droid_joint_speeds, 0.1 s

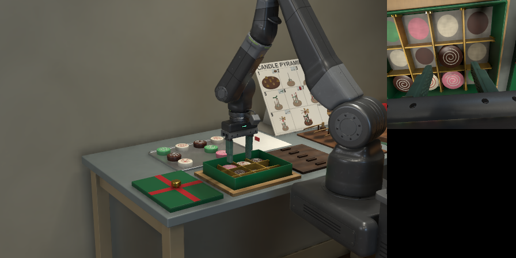R joints -25 43 104 0 33 19, 461 117 74, 0 0 -100, -12 99 0, 62. Torso joints 536. Base. Camera -1036 982 685, 87 -41 -29, -43 -90 -1

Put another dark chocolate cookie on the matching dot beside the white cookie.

[0.02, 0.20, -0.60, 0.00, 0.41, -0.03, 0.44, 0.000, 0.000, 0.000, 0.00]
